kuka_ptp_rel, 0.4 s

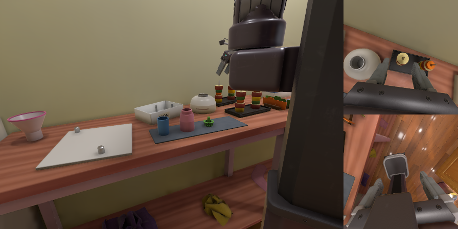R joints -14 -3 31 119 0 33 14, 327 -125 1107, 0 0 -100, 0 -100 0, 94. L joints 11 35 19 92 -70 27 -66, 534 376 1059, 28 48 -83, 88 -48 1, 56. Torso joints 834. Base. Camera -460 147 1141, 82 48 -31, 49 -87 -5

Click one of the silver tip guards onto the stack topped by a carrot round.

R: PTP_REL {A1 0.08, A2 0.25, A3 0.18, A4 -0.09, A5 0.03, A6 -0.32, A7 -0.11}
L: PTP_REL {A1 3.60, A2 -11.22, A3 8.50, A4 9.64, A5 -7.80, A6 1.66, A7 16.08}
SET_torso({t1 1.7})
